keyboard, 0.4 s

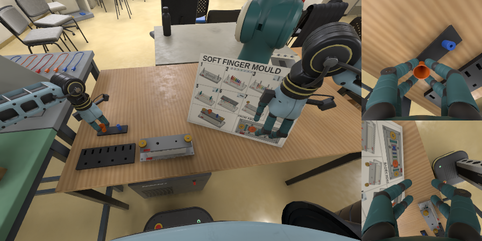R 246 334 235, 0 100 0, -25 0 -97, 36, tips 19 -26 131, 19 26 131, -19 26 131, -19 -26 131. L -346 496 346, 0 100 0, 79 0 -61, 10, tips 19 13 131, 19 -13 131, -19 -14 131, -19 13 131. Base. Camera 540, 0 79 61, 100 0 0

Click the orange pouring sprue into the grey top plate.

R> x1 L> x10 thumb 0 -4 -1 index 0 6 -2 middle 0 5 -2 ring 0 -6 -2
